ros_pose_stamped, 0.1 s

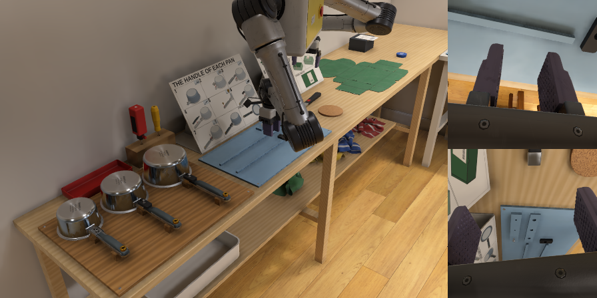R 29 -464 182, 1 14 -99, -100 6 0, 94. L 49 12 80, -1 0 -100, -30 -95 0, 37. Base. Camera -350 1415 865, 34 -79 -51, -93 -37 -4
right_pose: {position: {x: 0.0289, y: -0.4643, z: 0.1823}, orientation: {x: -0.685, y: 0.725, z: 0.047, w: 0.050}}
right_gripper: {position: 0.0940}
left_pose: {position: {x: 0.0486, y: 0.0123, z: 0.0803}, orientation: {x: -0.988, y: 0.153, z: 0.004, w: 0.001}}
left_gripper: {position: 0.0369}
base: {forward: 0.0000, left: 0.0000, turn_left: 0.000}

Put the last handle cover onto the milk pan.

right_pose: {position: {x: 0.0288, y: -0.4644, z: 0.1823}, orientation: {x: -0.685, y: 0.725, z: 0.047, w: 0.051}}
left_pose: {position: {x: 0.0321, y: -0.0413, z: 0.0765}, orientation: {x: -0.988, y: 0.153, z: 0.004, w: -0.001}}
